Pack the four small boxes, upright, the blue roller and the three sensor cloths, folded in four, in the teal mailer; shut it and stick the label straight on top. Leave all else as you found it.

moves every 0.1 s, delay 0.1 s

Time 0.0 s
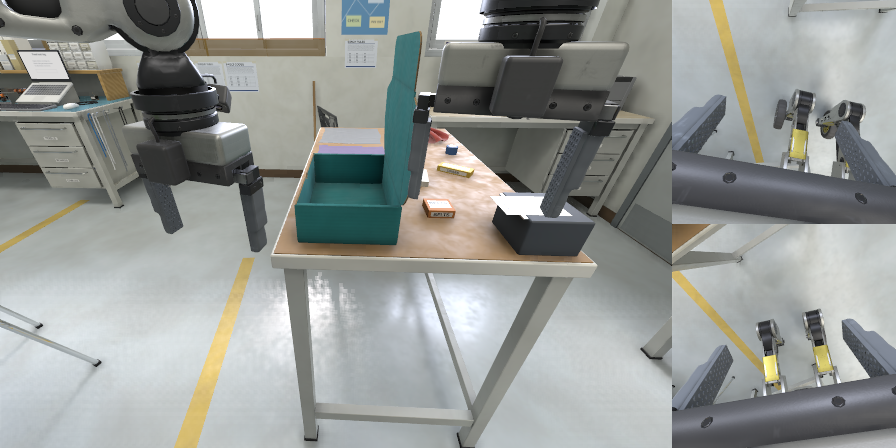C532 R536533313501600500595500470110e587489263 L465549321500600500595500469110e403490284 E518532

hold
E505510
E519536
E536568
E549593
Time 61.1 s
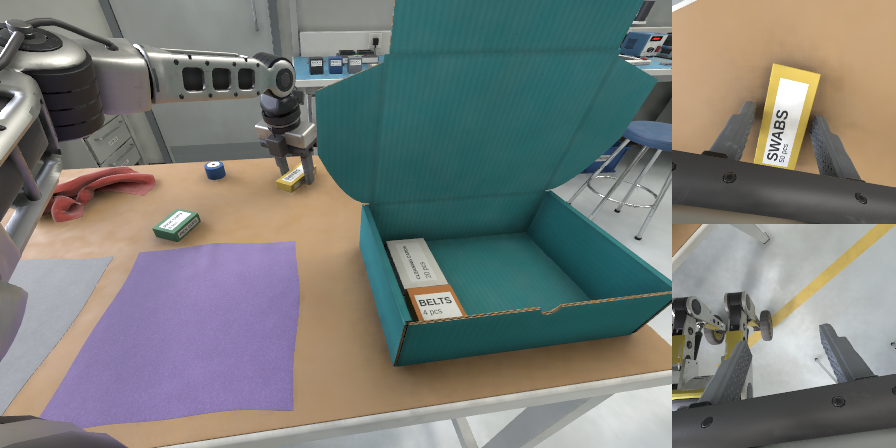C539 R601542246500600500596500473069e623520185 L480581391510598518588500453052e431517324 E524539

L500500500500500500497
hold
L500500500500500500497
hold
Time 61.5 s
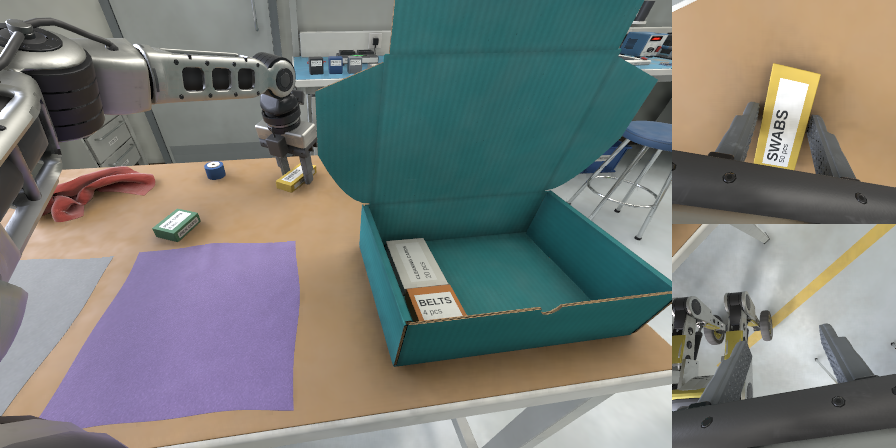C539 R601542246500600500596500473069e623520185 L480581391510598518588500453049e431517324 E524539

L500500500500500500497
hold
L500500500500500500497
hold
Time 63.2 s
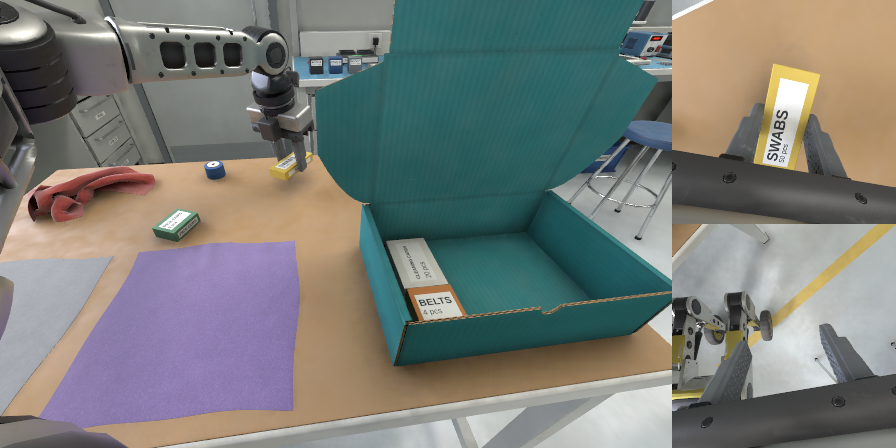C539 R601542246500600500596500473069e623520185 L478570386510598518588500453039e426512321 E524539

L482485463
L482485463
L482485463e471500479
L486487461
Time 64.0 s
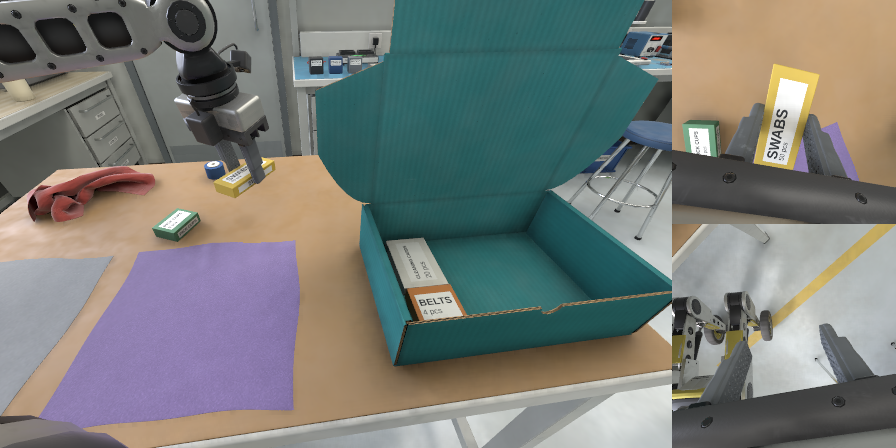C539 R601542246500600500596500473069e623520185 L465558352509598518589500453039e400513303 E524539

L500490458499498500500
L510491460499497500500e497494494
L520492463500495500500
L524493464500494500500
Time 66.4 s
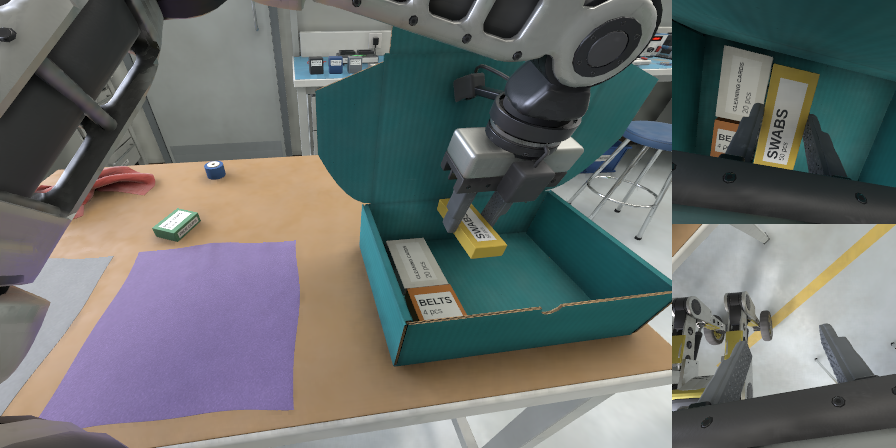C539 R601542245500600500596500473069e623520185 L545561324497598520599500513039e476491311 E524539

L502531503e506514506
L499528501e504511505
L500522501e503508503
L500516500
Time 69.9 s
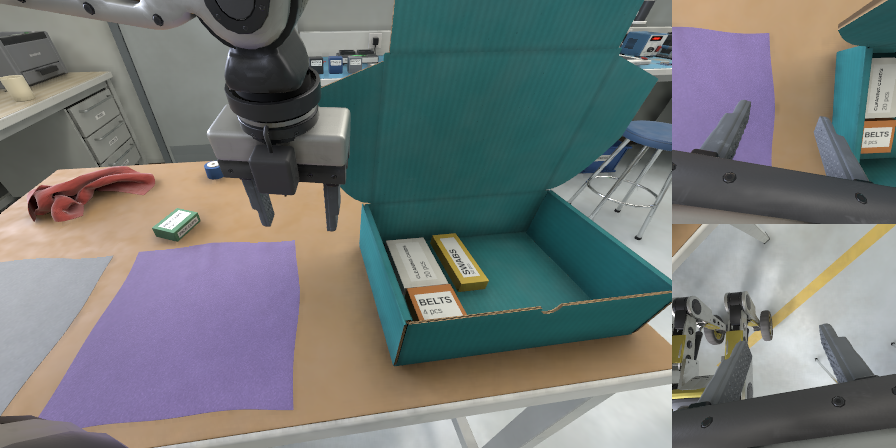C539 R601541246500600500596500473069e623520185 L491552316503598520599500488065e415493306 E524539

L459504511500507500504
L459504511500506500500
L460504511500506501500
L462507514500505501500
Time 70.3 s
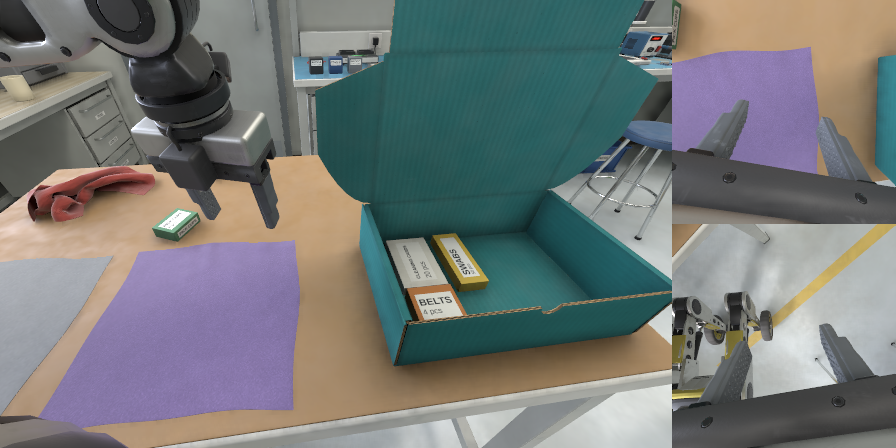C539 R601541246500600500596500473069e623520185 L473554320506598519597499477069e397510299 E524539

L464510518500503501500
L466513521
L467515524
L468516525
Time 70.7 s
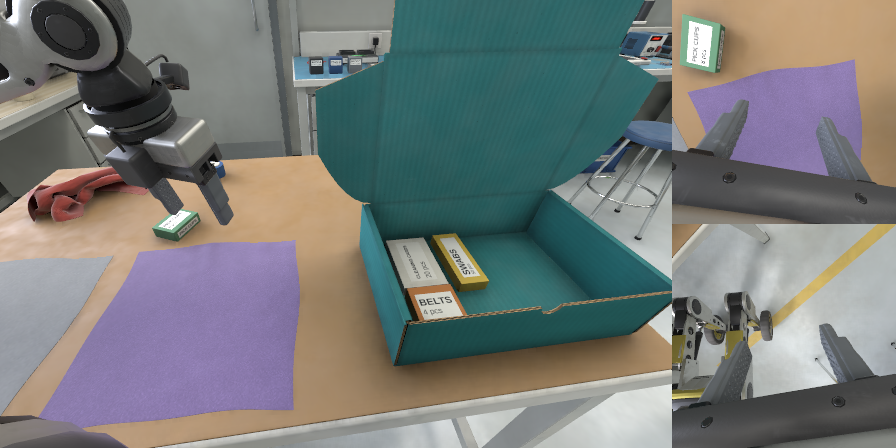C539 R601541246500600500596500473069e623520185 L456558327507598519596499471069e387526291 E524539

L469516525
L470516525
L471517524
L477518522
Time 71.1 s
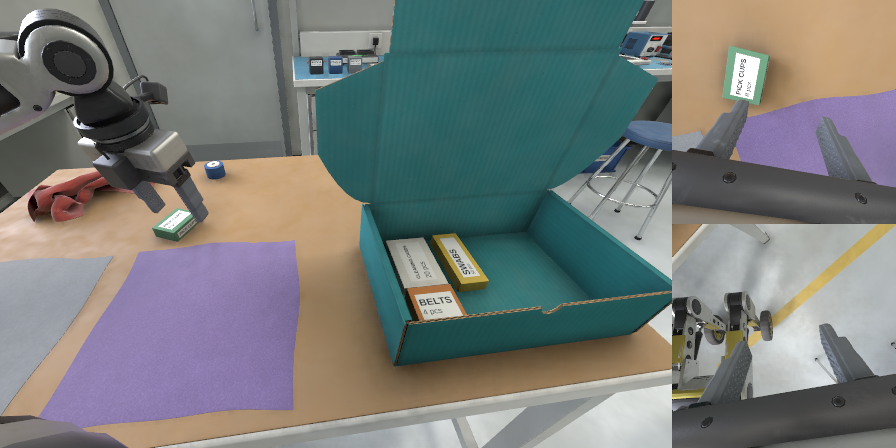C539 R601541246500600500596500473069e623520185 L441566339506598518596499471069e384535286 E524539

L483520519
L490521513
L495520507
L499516502
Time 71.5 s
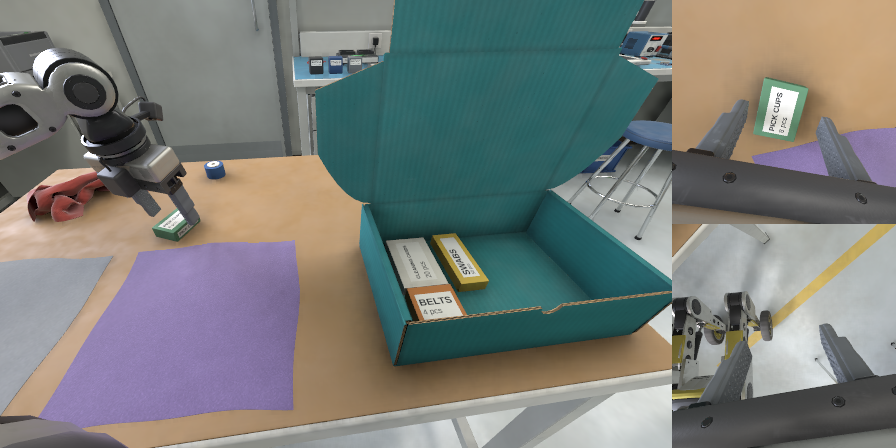C539 R601541246500600500596500473069e623520185 L433575347506598518596500471069e383537284 E524539

L500511501
L500506500
hold
hold
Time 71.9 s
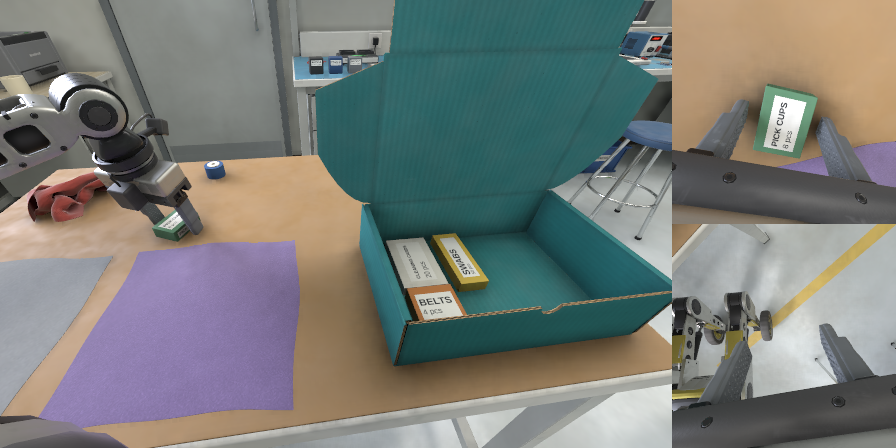C539 R601541246500600500596500473069e623520185 L432580348506598519596500471069e383538283 E524539

hold
L500500500500501500497
hold
L500500500500500500497
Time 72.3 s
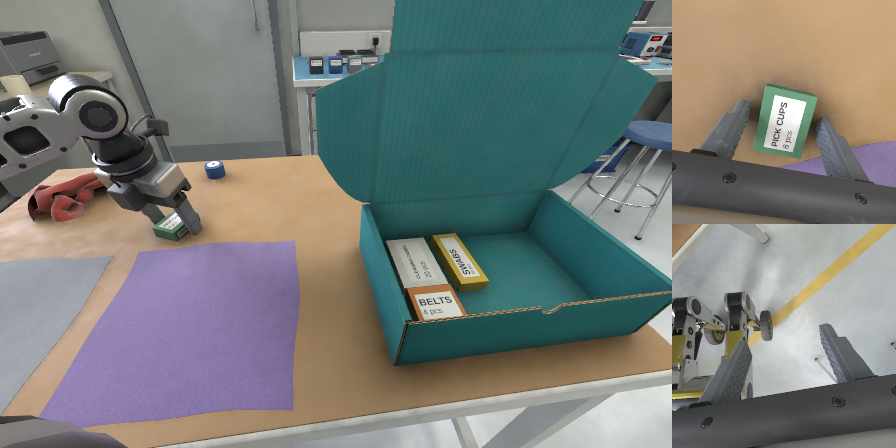C539 R601541246500600500596500473069e623520185 L432580348506598519595500470066e383538283 E524539

hold
L500500500500500500497
hold
L500500500500500500497
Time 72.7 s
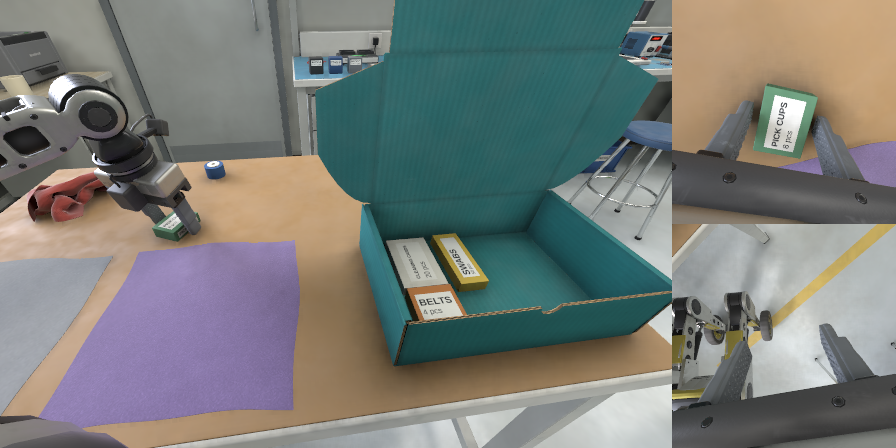C539 R601541246500600500596500473069e623520185 L432580348506598519596500470060e383538283 E524539

hold
L500500500500500500497
hold
L500500500500500500497
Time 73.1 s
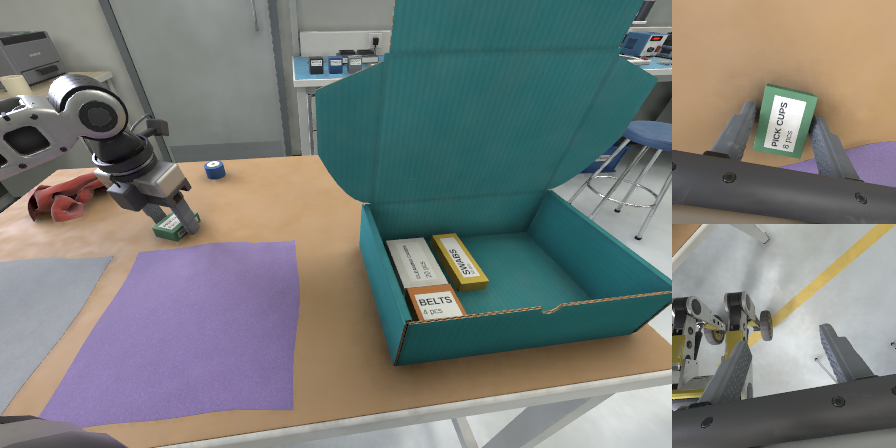C539 R601541246500600500596500473069e623520185 L432580348506598519596500470054e383538283 E524539

hold
L500500500500500500497
hold
L500500500500500500497
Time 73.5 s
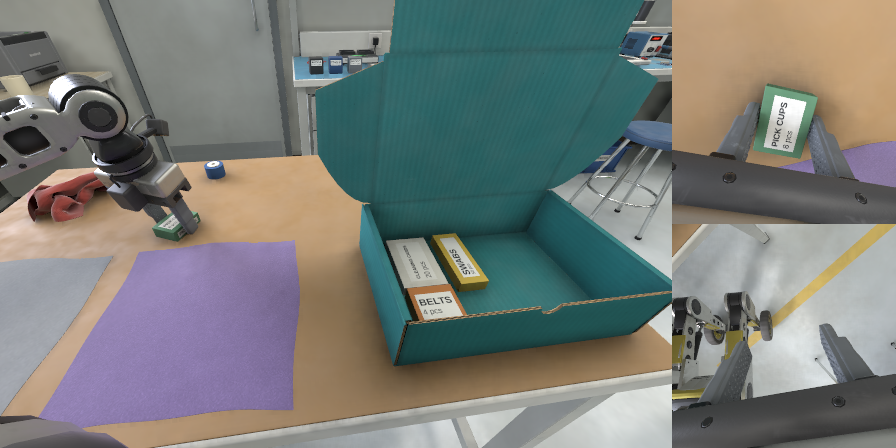C539 R601541246500600500596500473069e623520185 L432580348506598519596500470048e383538283 E524539

hold
L500500500500500500497
hold
L500500500500500500497
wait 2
L501494499500500500497
L502487498
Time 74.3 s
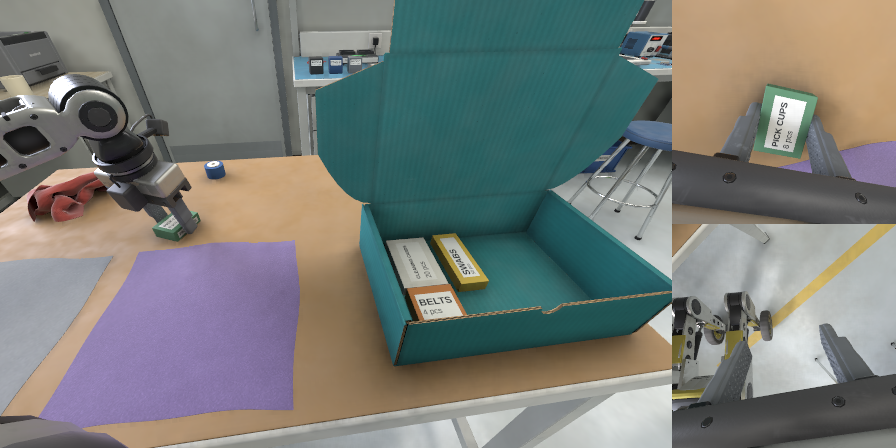C539 R601541246500600500596500473069e623520185 L432580348506598519596500470044e383538283 E524539

L503480497
L506477495
L516477488
L527479480
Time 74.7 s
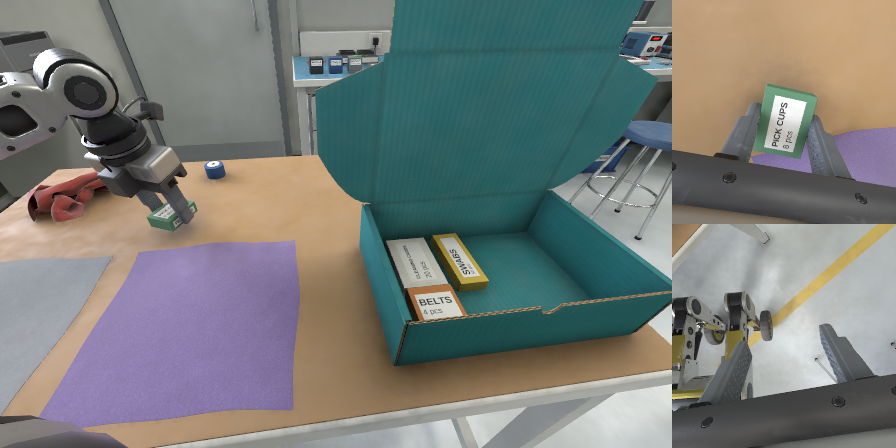C539 R601541246500600500596500473069e623520185 L434572346506598519596500470044e384537284 E524539

L531481476
L531482476
L532482476
L532482476
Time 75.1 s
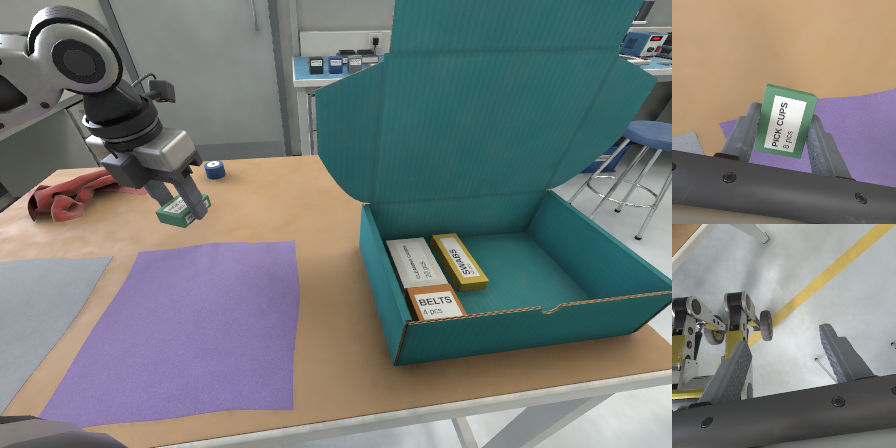C539 R601541246500600500596500473069e623520185 L447564336506598519596500471044e386531289 E524539

L532483477
L533484478500499500500e515470516
L536488480500497499500e519465516
L538492481500496499500
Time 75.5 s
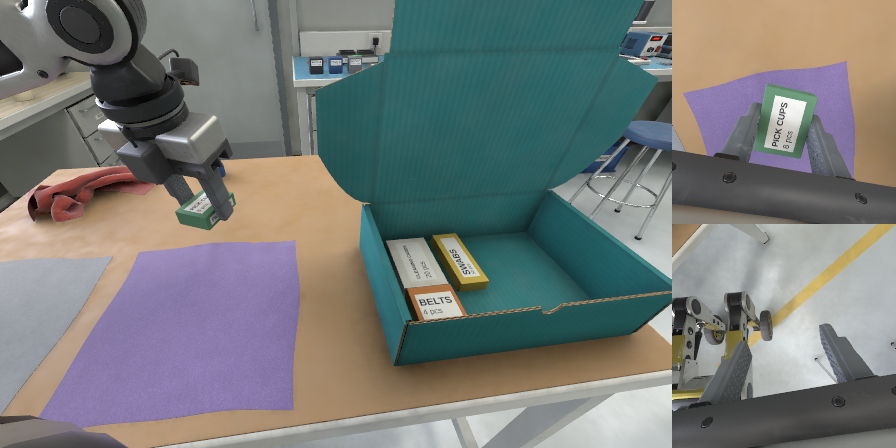C539 R601541245500600500596500473069e623520185 L461556326505598519596501471044e391520296 E524539

L539495482499496500500
L540495483499496500500
L540495483500496499500
L540495483500496499500
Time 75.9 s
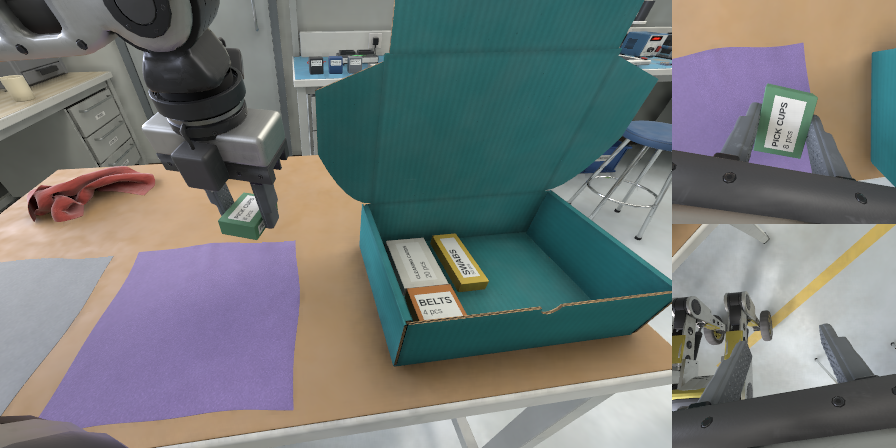C539 R601542246500600500596500473069e623520185 L478553318503598519597501477044e404505304 E524539

L541495484499495499500e542470510
L542496486499495499500e544472507
L542498491500494499500
L543501495500493499500
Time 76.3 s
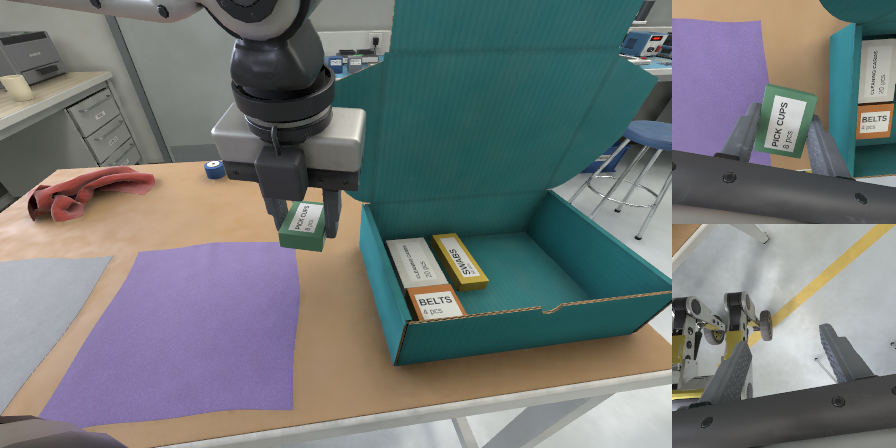C539 R601541246500600500596500473069e623520185 L494551312502598519599501484044e423491309 E524539

L544502497500492499500
L543503497500492499500
L543502496500492499500e547491498
L543502496500492500500
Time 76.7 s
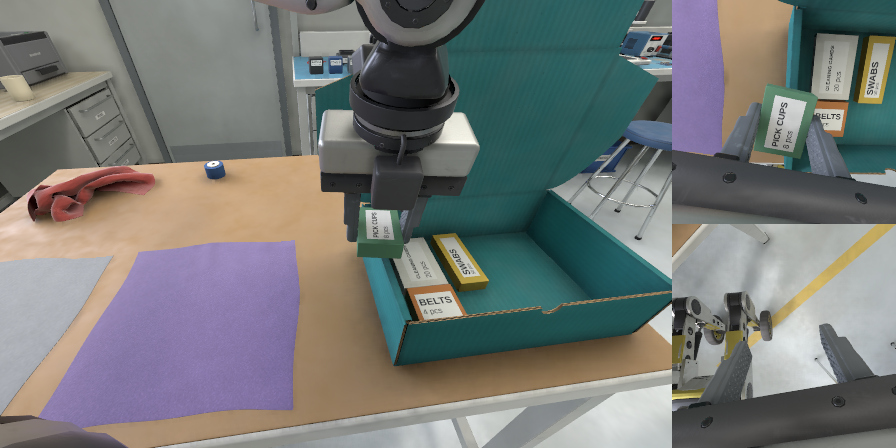C539 R601541246500600500596500473069e623520185 L515552309500598520600500497044e445486312 E524539

L543502497500492500500
L542503497500492499500
L534502497501494499500
L524501498501496499500
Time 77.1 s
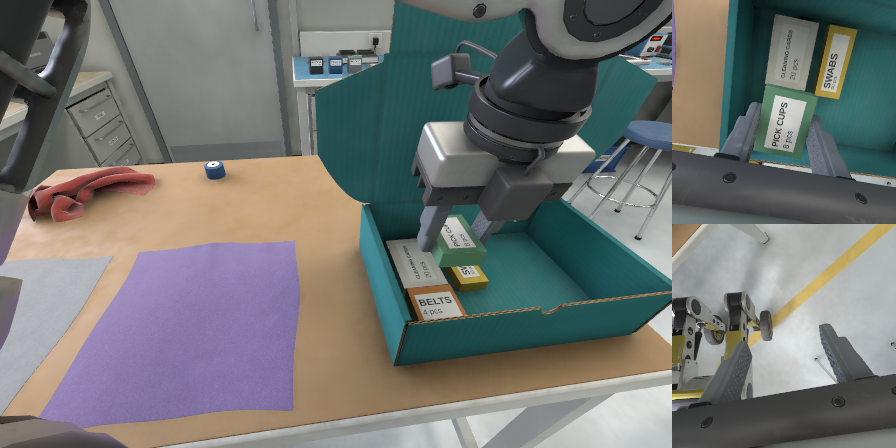C539 R601542246500600500596500473069e623520185 L532553307498598519600501508044e466485309 E524539

L512500500500498499500
L503500500
hold
hold
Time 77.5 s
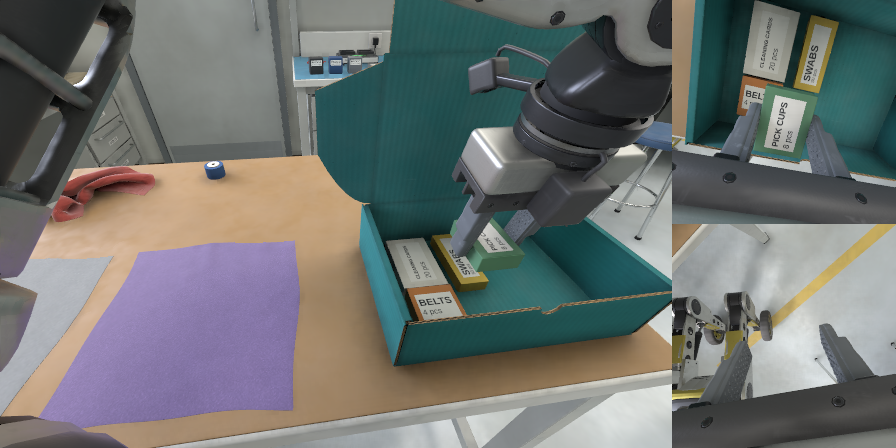C539 R601542246500600500596500473069e623520185 L540553307497598520599500514044e472486308 E524539

L504504500
L509510499
L514517498e517505497
L516521498
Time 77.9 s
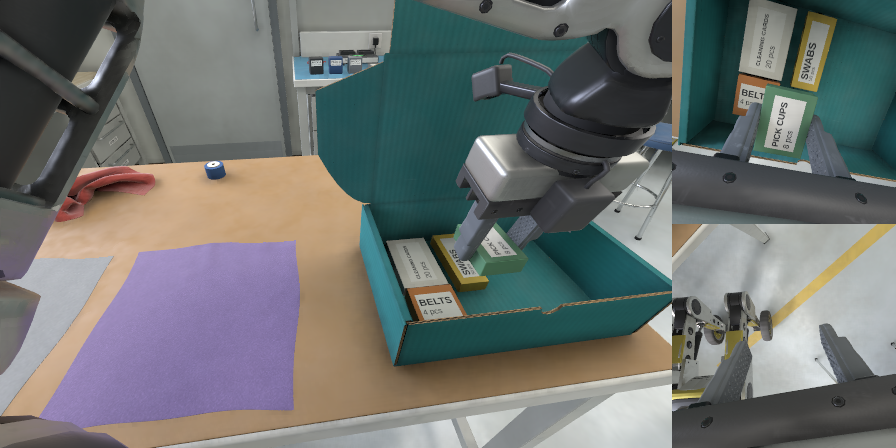C539 R601542246500600500596500473069e623520185 L542555306498598519599500513044e474487308 E524539

L516523498
L514525498
L508527499
L502528499
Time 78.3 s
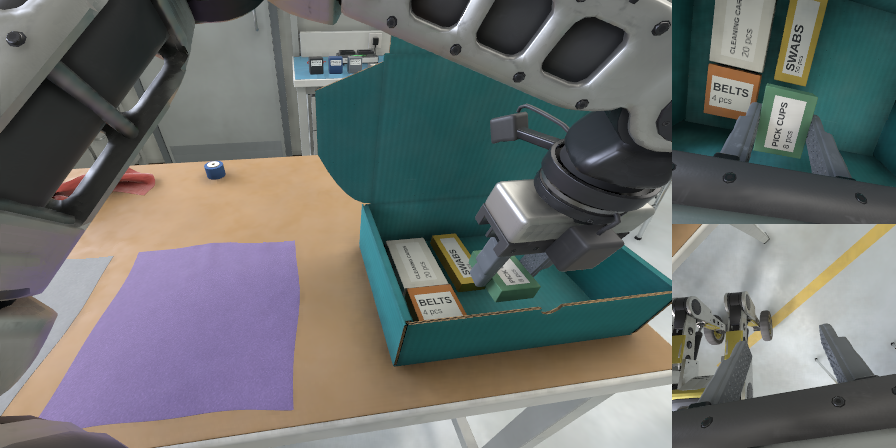C539 R601542246500600500596500473069e623520185 L549566305497598519599500513044e483491308 E524539

L500525499
L500520499
L500514500e504503499
L500509500
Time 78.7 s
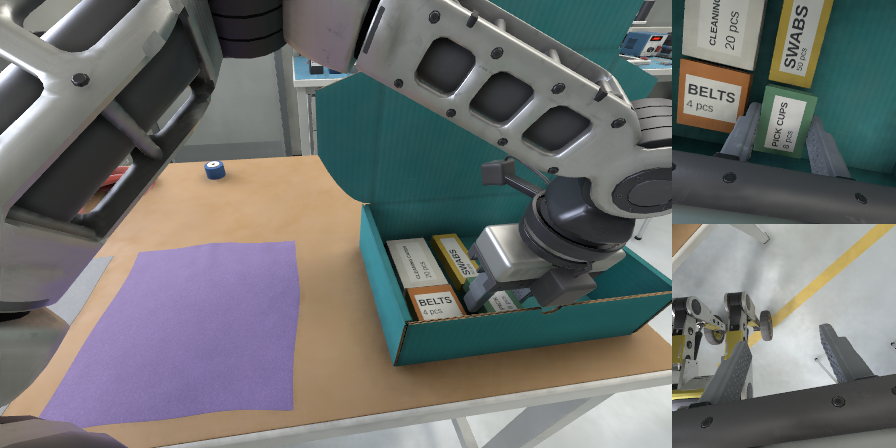C539 R601542246500600500596500473069e623520185 L550577305497598520599500513044e486496309 E524539

hold
L499501500
hold
hold
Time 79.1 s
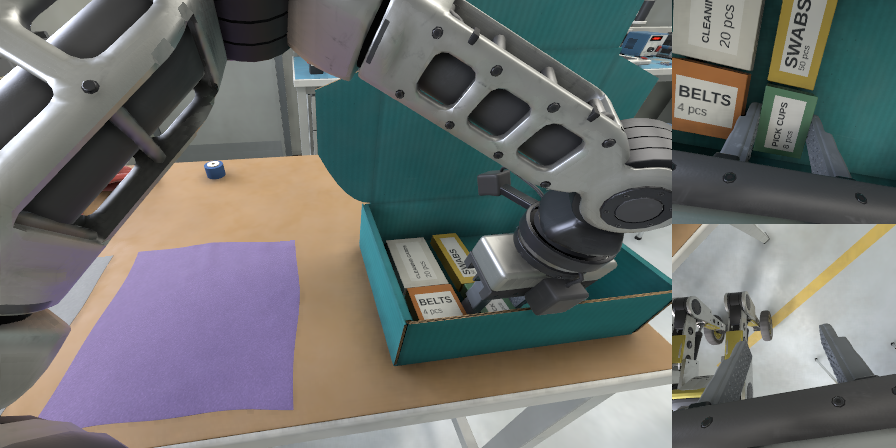C539 R601541246500600500596500473069e623520185 L550579305498598520599500513044e486496309 E524539

L500500500500500500507
hold
hold
hold
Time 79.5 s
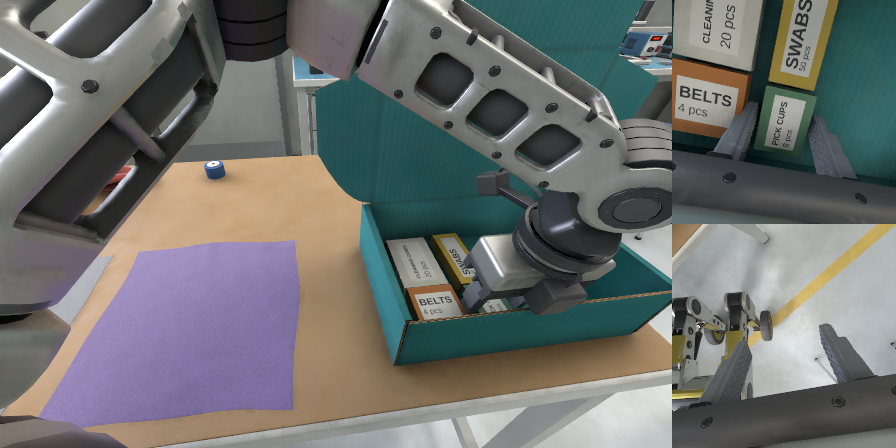C539 R601541246500600500596500473069e623520185 L550579305498598520599500513051e486496309 E524539

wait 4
L500493500
L500485501
L500476502
L498469502
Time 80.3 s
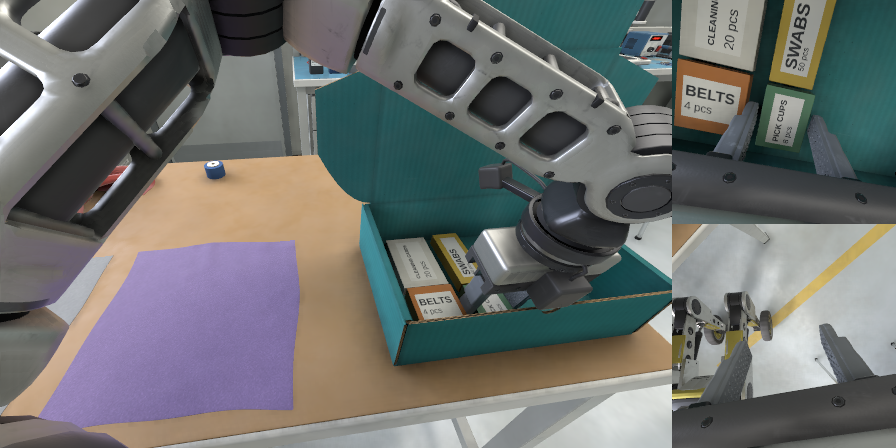C539 R601541246500600500596500473069e623520185 L550577305497598520599500513051e485495309 E524539

L489465502
L479464503
L472468503e469481500
L468475504500501501503e466484500
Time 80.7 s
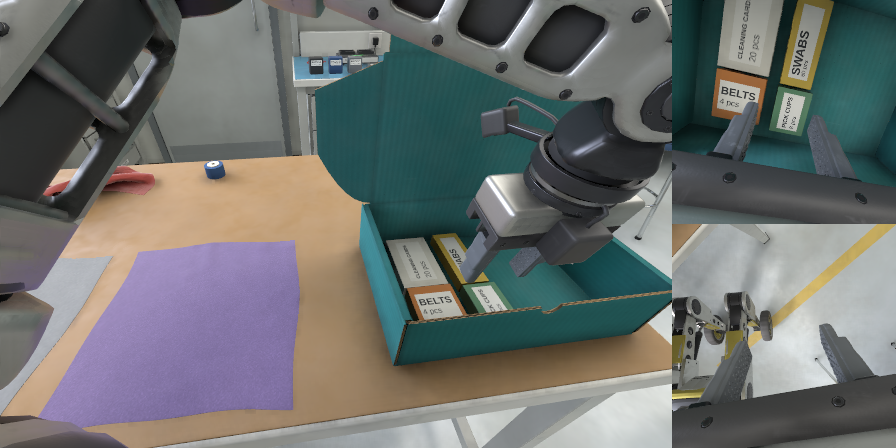C539 R601541246500600500596500473069e623520185 L545561306498598520599499513051e477489309 E524539

L462486505500502501500e462490503
L458495506500502500503
L456498506500502500500
L456498507500503501500
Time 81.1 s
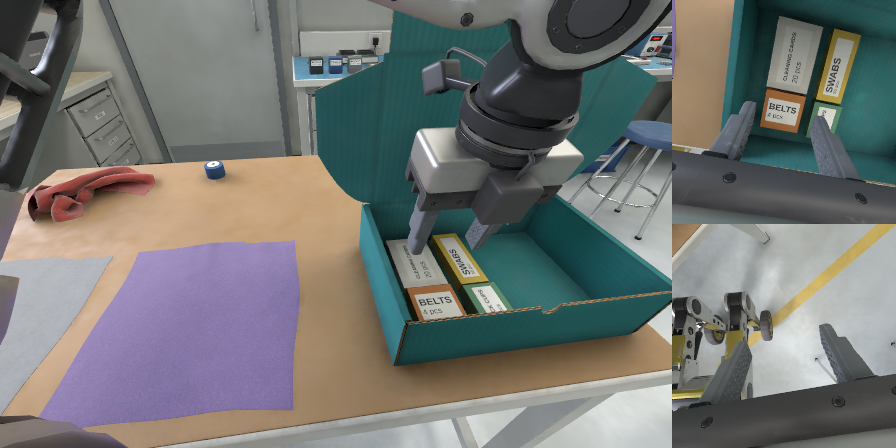C539 R601542246500600500596500473069e623520185 L528554308498598520599499511055e460484310 E524539

L456498507500503501500
L456497506500503501504e453505498
L456497506500502501500e452507495
L456498507500502500500e452512494
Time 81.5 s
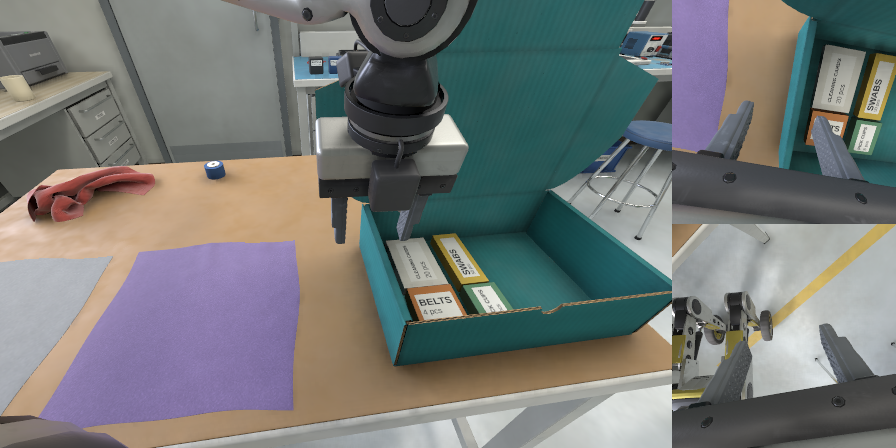C539 R601542246500600500596500473069e623520185 L511553311499598520600499507059e439486311 E524539

L458500512e454517494
L460501517499501501504e458521493
L462503521e461523492
L462504523
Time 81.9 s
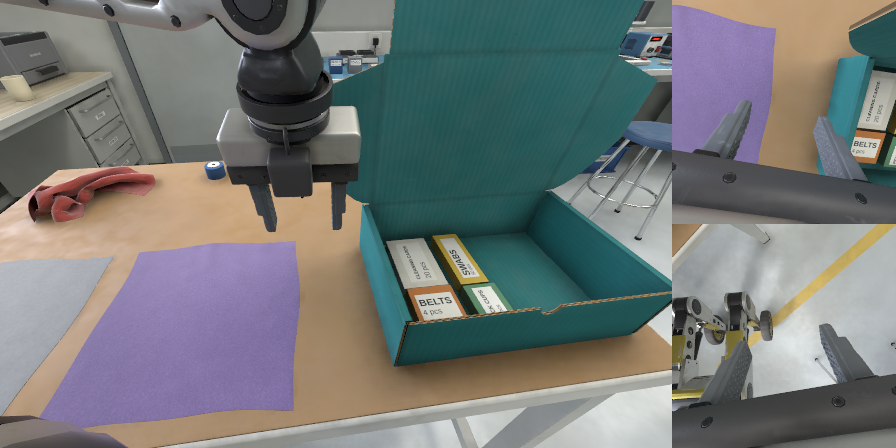C539 R601542246500600500596500473069e623520185 L490552316500598520600499504063e418494308 E524539

L462503525
L462503525501500501505
L463504525
L463504525
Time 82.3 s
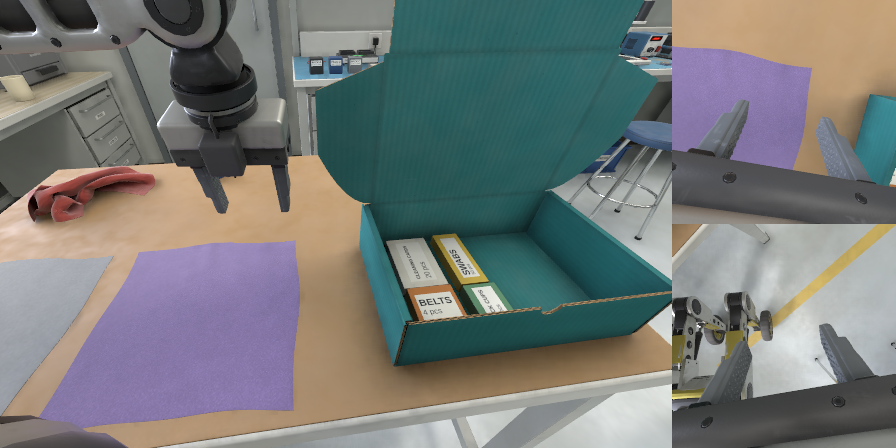C539 R601542246500600500596500473069e623520185 L473554327500598520600500503068e402506303 E524539

L463503526
L465504527
L472506532e492510493
L479507538
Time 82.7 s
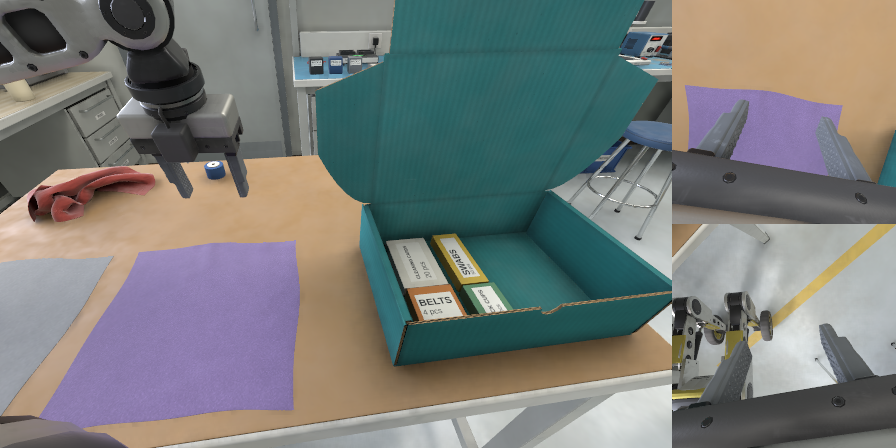C539 R601542246500600500596500473069e623520185 L457556338500598520600500503068e393518298 E524539

L483506542
L484507542
L484507542
L484507542
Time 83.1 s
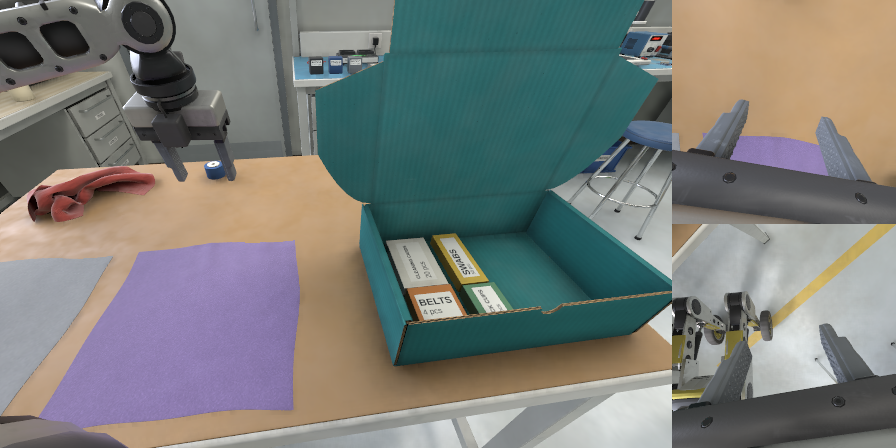C539 R601541246500600500596500473069e623520185 L448559355499598519600500503068e394518299 E524539

L484507542
L485507542
L485506542
L485507542
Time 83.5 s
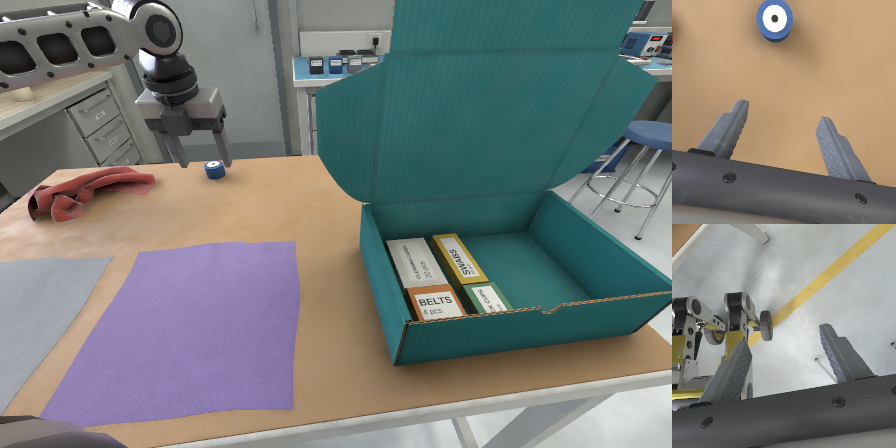C539 R601541246500600500596500473069e623520185 L442562371499598519600500503068e399516304 E524539

L488510539
L492512534
L495510526
L498508518
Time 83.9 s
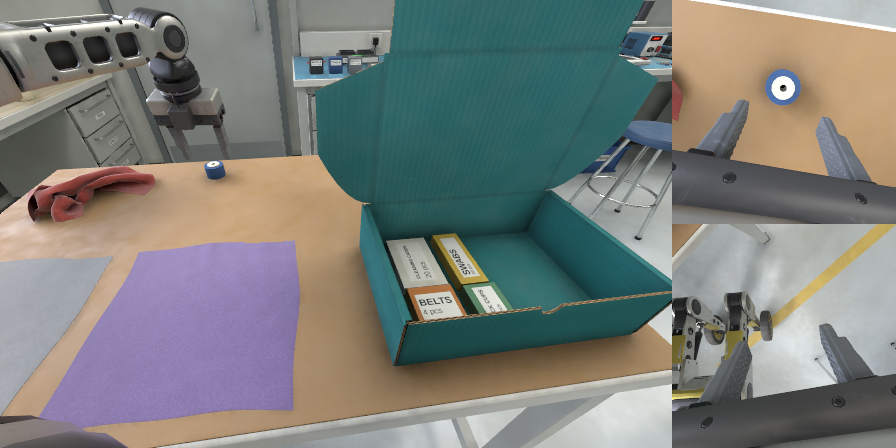C539 R601541246500600500596500473069e623520185 L434567390499598519600500503068e408515312 E524539

L500505509
hold
hold
L500499501
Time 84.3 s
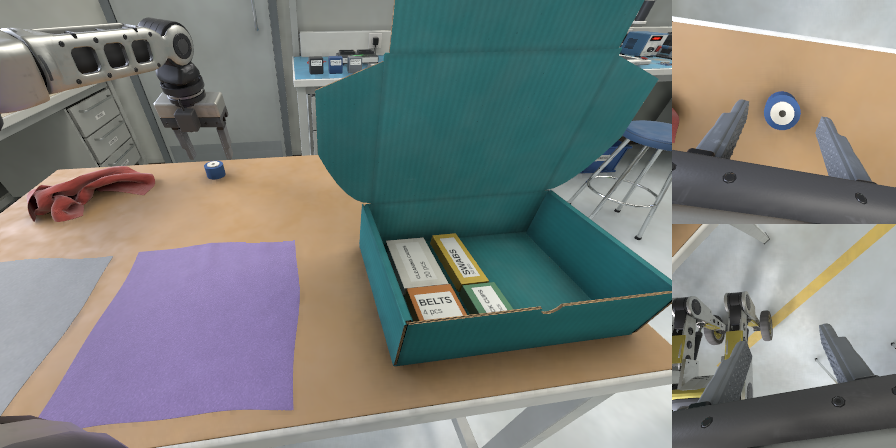C539 R601541246500600500596500473069e623520185 L434569394499598520600500503068e412516315 E524539

hold
L500502500
L501505500
L500509500
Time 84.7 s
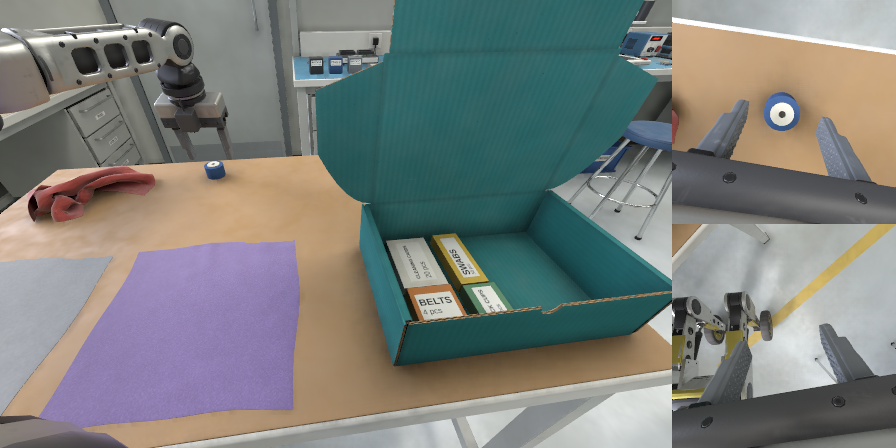C539 R601542246500600500596500473069e623520185 L434570395499598520600500503068e412516315 E524539

L500513501
L499516501
L499516501
L499514500
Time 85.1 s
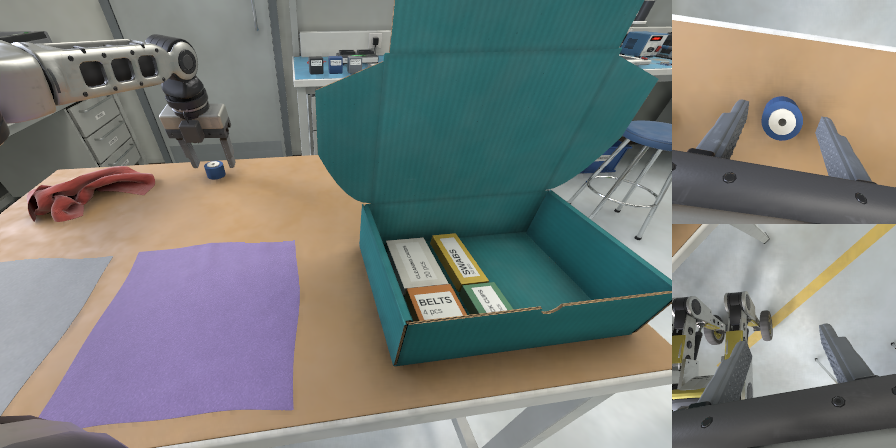C539 R601541246500600500596500473069e623520185 L434576395499598520600500503068e412518315 E524539

L500510501
L500506501
L500503500
hold
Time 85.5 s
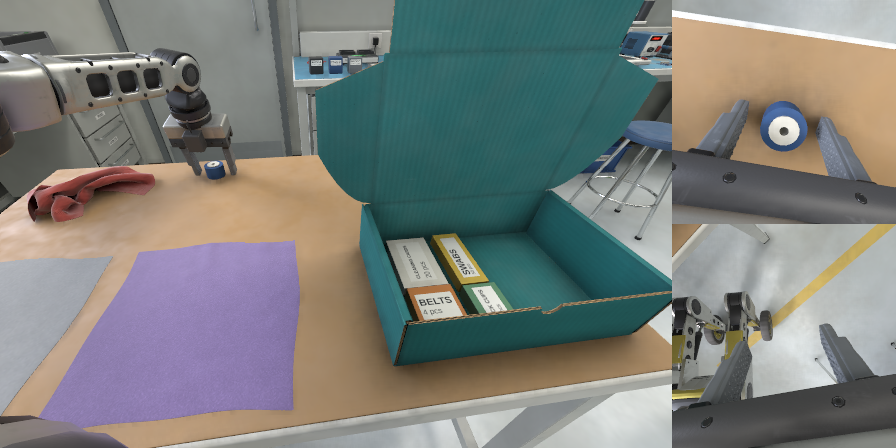C539 R601541246500600500596500473069e623520185 L433580395499598520600500503068e412520316 E524539

hold
hold
L500499500500500500497
hold
L500500500500500500497
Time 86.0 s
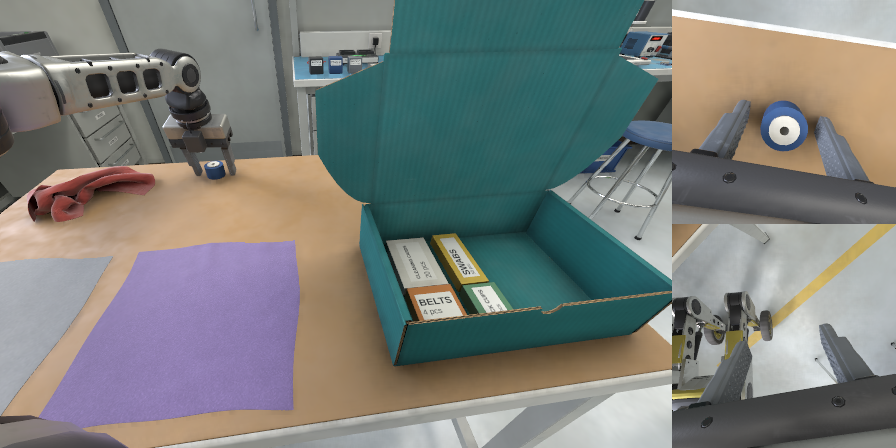C539 R601541246500600500596500473069e623520185 L433580395499598520600500503065e411520316 E524539

hold
L500500500500500500497
hold
L500500500500500500497
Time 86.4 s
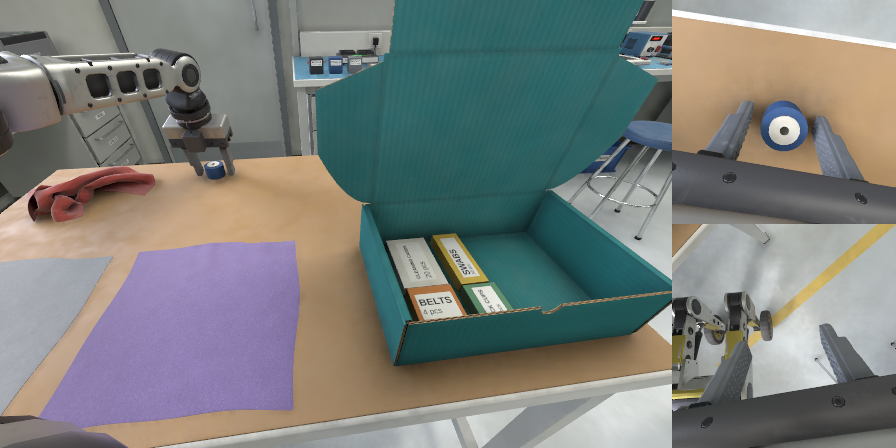C539 R601541246500600500596500473069e623520185 L433580395499598520600500503059e411520316 E524539

hold
L500500500500500500497
hold
L500500500500500500497
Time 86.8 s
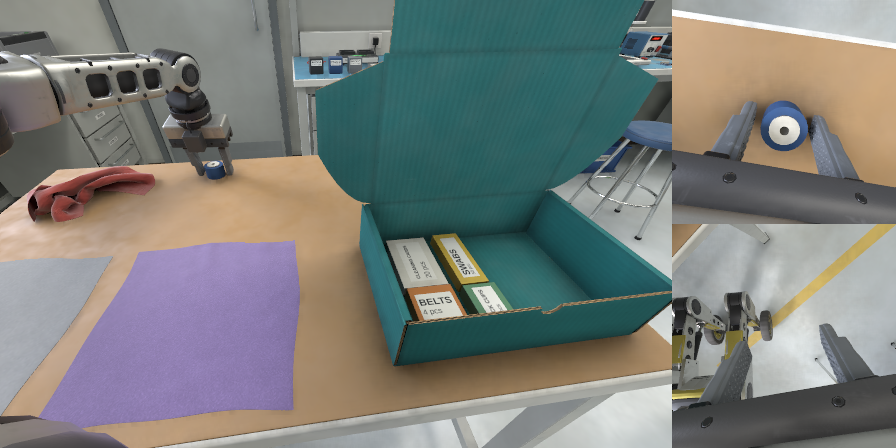C539 R601541246500600500596500473069e623520185 L433580395499598520600500503053e411520316 E524539

hold
L500500500500500500497
hold
L500500500500500500497
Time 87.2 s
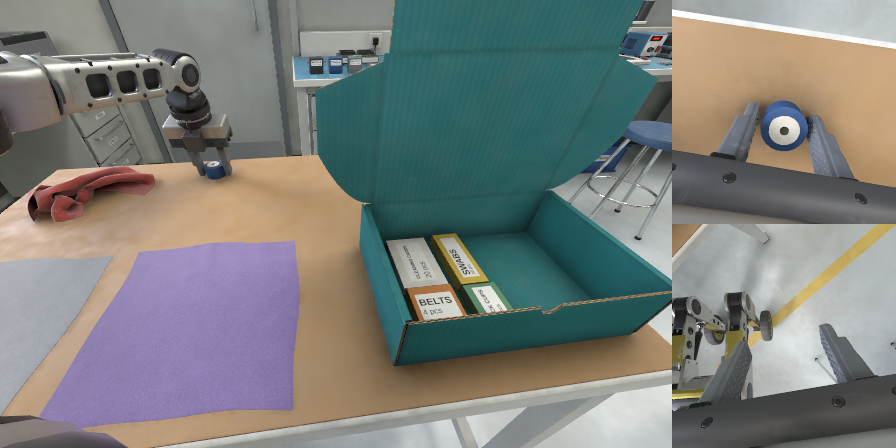C539 R601541246500600500596500473069e623520185 L433580395499598520600500503047e411520316 E524539

hold
L500500500500500500497
hold
L500500500500500500497
